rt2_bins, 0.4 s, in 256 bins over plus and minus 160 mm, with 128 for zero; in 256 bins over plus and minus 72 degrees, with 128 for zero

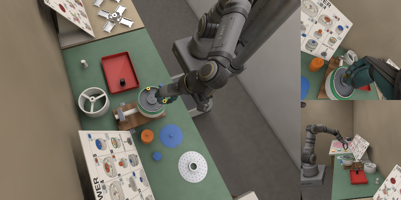R 406 260 217, 0 0 -100, 88 -47 0, 7, tips 17 29 104, 20 50 105, 5 49 105. Base. Camera 575 450 804, -19 -33 -92, -93 37 5

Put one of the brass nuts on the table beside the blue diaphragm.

0 80 144 81 128 128 145 255 129 128 128 128 127 127 127 127 127 128 128 128
